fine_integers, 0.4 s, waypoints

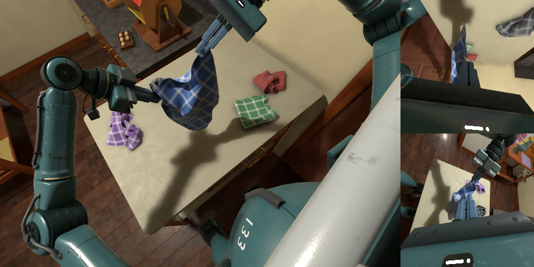R 440 -82 1227, 18 72 -67, 77 31 55, 2. L 504 47 1098, -15 -66 -74, 97 -23 0, 2. Base. Camera 153 85 1505, 41 -17 -90, -56 -83 -9
43982,-8215,122705,-12759,-23793,-11730,181,50379,4677,109767,20187,15945,-7759,178,0,0,0

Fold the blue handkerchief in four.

44401,-10492,121171,-10843,-23129,-12727,303,49697,7153,112678,19847,17850,-6104,214,4,-7,0
